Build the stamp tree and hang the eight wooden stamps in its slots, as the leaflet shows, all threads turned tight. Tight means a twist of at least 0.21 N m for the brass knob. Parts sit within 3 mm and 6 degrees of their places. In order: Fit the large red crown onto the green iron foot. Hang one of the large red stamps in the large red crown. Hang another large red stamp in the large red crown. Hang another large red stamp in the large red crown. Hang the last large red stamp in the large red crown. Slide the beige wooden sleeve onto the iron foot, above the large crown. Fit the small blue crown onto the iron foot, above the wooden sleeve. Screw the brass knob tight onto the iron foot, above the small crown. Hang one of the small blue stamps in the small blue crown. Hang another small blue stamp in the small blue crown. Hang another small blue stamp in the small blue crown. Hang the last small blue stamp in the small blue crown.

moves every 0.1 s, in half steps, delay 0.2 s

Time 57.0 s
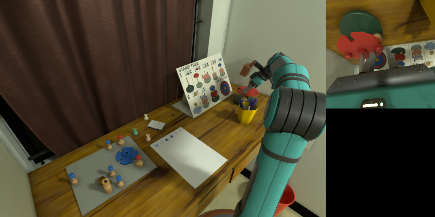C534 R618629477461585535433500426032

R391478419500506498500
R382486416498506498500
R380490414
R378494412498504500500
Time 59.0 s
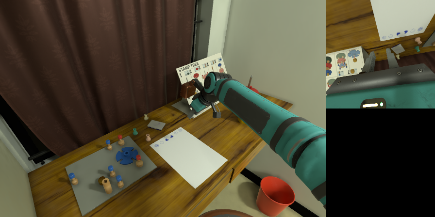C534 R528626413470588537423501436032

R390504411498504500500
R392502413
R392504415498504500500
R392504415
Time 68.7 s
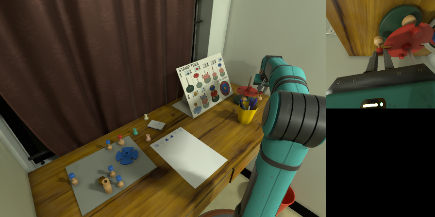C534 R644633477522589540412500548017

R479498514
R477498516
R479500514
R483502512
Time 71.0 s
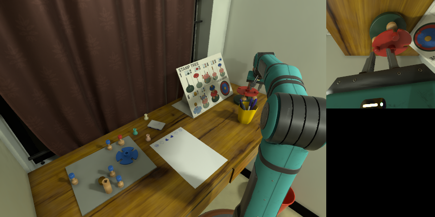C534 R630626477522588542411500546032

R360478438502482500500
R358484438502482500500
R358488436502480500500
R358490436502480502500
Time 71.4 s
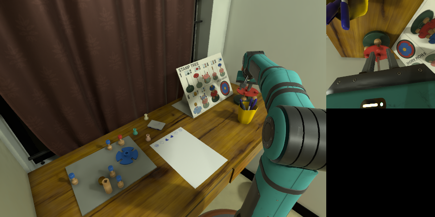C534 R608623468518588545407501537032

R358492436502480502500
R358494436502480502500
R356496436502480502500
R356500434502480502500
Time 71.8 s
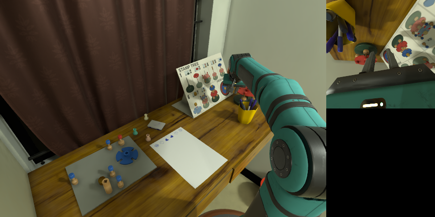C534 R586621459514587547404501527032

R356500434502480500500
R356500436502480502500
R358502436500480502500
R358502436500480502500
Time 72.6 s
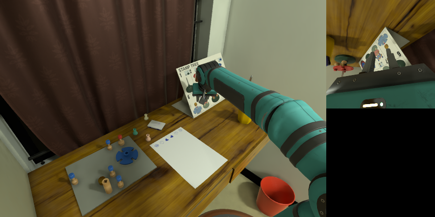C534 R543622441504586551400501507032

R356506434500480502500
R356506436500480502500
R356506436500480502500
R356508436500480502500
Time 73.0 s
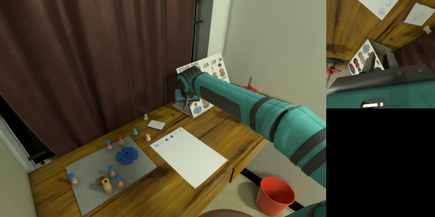C534 R518624430498586552400501495032

R356508436500478502500
R356508436500478502500
R356508436500478502500
R356508436502480502500
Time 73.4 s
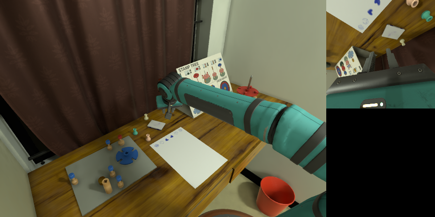C534 R496625420493585552401501484032

R354510436502480502500
R354512436500478502500
R354514436500478502500
R354518438500478502500
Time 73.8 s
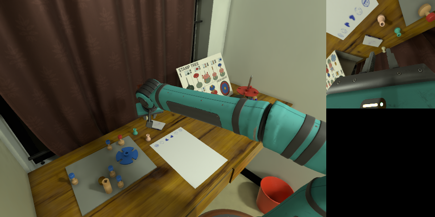C534 R473627411487585552403501474032

R363522444500480502500
R375532451500482502500
R400536463500486502500
R432538478500490502500
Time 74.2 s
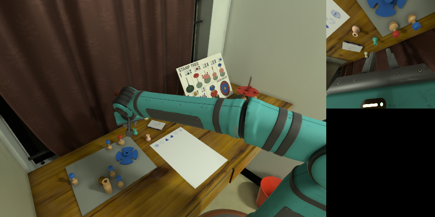C534 R454629403482584550407501464032

R461530489
hold
hold
hold
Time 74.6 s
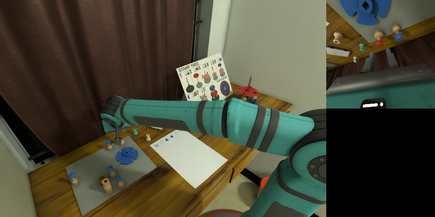C534 R443635399479584550409501460032

hold
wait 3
R504500502
hold
hold
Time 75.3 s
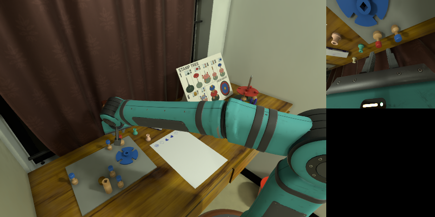C534 R442636399478584549409500459032

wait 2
R502506502
R500516504
R501526506
R499532506
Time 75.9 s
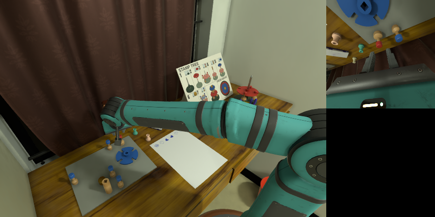C534 R442636400478584549409500459032

R498528504
R498522504
hold
R502506500
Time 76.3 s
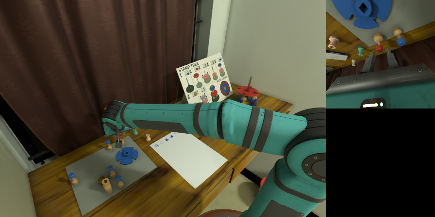C534 R442641401479584549409500459032

hold
hold
R502498500500500502468
hold
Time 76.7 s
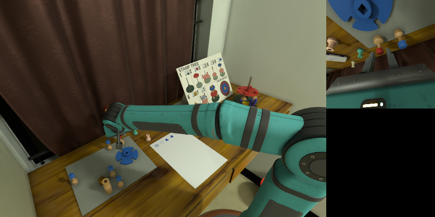C534 R442643401479584549409500459032

hold
hold
hold
hold
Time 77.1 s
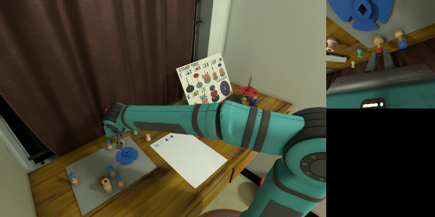C534 R442643401478584549409500459017

R502484498
R506472499
R521458508500504500500
R542452518500508500500
R573452536500514500500
R603454549500518500500
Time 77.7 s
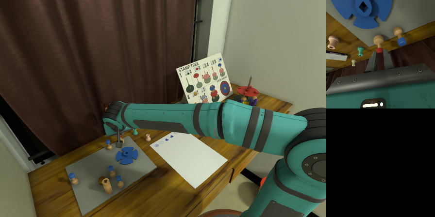C534 R443640401478584549408500460017

R624462559500522498500
R636470564500524498500
R638476566500526498500
R640480568500526498500
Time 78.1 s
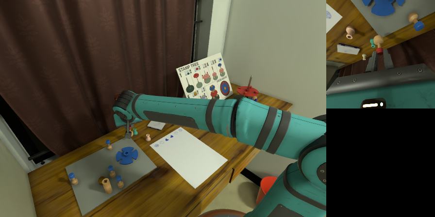C534 R456633408482584551405499467017

R640484568500526498500
R643484570500526500500
R641486570500526500500
R641486572500526500500
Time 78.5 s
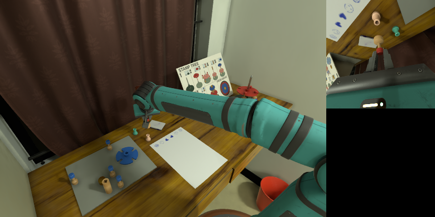C534 R478630418489585552402500480017

R641488574500526498500
R639490574500526498500
R639490576500526498500
R639492576502526498500
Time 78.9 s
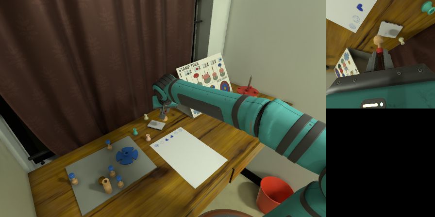C534 R502628431497585552400499496017

R637492578502526498500
R638494580502526498500
R636494582500526498500
R636496582500526498500
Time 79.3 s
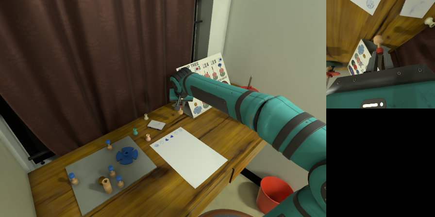C534 R521627441503585552400499508017

R636498582500526498500
R634498585502526498500
R634500587502526500500
R632502587502526500500
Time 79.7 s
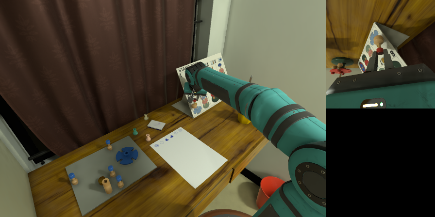C534 R544626456512585551403500523017

R630502589502526498500
R630502589502526498500
R628504591502526498500
R629506593502526498500
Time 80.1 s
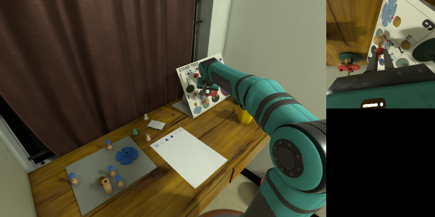C534 R562627468517585549406499535017

R627508593502526498500
R627508593502526498500
R627508593502526498500
R626510589502526498500
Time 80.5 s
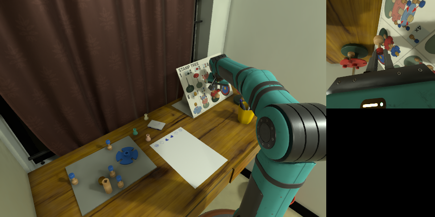C534 R582628482524585546412499547017

R623514580502524498500
R614516566502520498500
R592514542502514498500
R566512520502510498500
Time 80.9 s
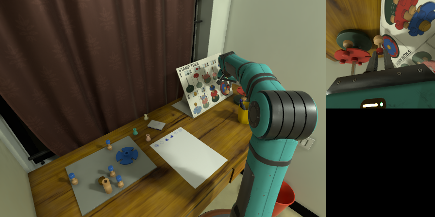C534 R602630496531585543419500559017

R539506505
hold
hold
hold
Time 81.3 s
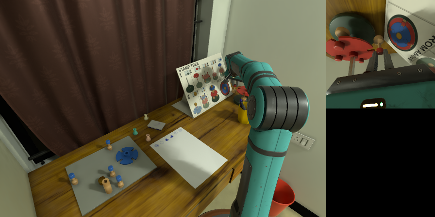C534 R614632502535584541423500564017

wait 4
R500496496
hold
hold
R505496492
R511496487
R516496480
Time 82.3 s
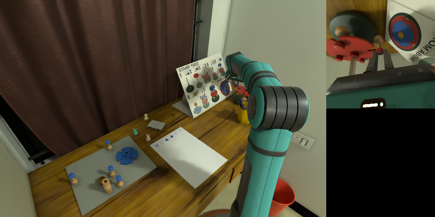C534 R615632502535584541424500565017

R518498478
R522498478
R522498480502500498500
R519500482
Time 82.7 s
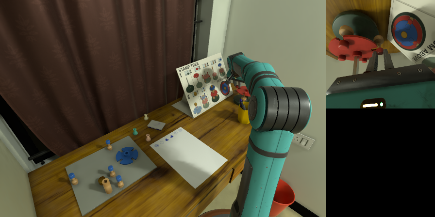C534 R617633500535584541424500565017

R513504487
R507504491500500500500
hold
R502498496
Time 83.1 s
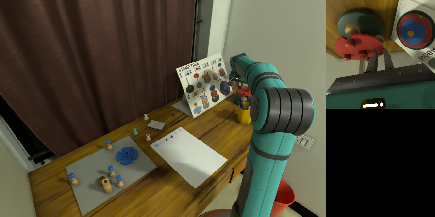C534 R620633497536584542424500564017

hold
hold
R500496498500500500515
hold
hold
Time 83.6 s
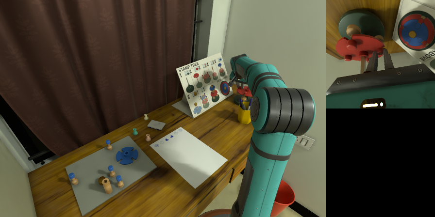C534 R620634497535584542424500564017

hold
R499490494
R495480490
R484466479500498500500
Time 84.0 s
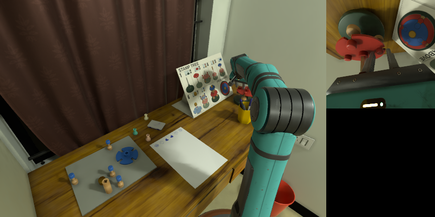C534 R620633497535584541424500564032

R465458463500494500500
R441456443500490500500
R419460421500486500500
R401466406500484500500
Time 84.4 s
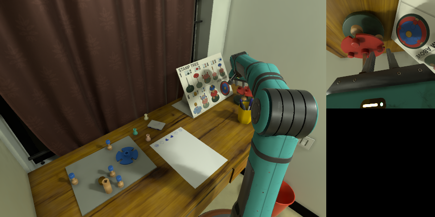C534 R617629494535584542423501563032

R393476397500482500500
R386482394500480502500
R386488394500478502500
R386490394500478502500
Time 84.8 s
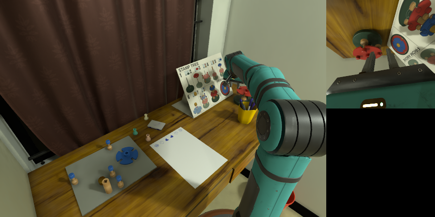C534 R602624480531584545417501556032

R386492394498478502500
R384494392498480502500
R384496392498480502500
R386496392498478502500
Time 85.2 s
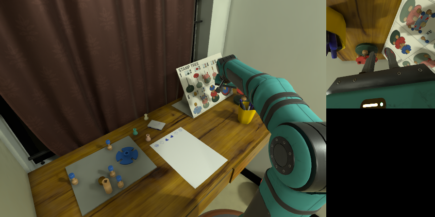C534 R584623464526584548411501546032

R386498392498478502500
R386498392498478502500
R384498392498478502500
R384498394498478502503
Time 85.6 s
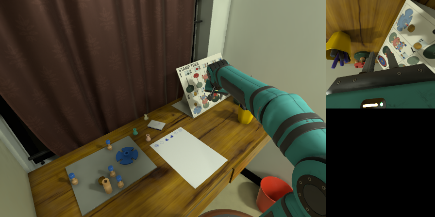C534 R565623447520584550407501536032

R384500394498480502500
R386502394498480502503
R386502394498478502500
R386502392498478502500
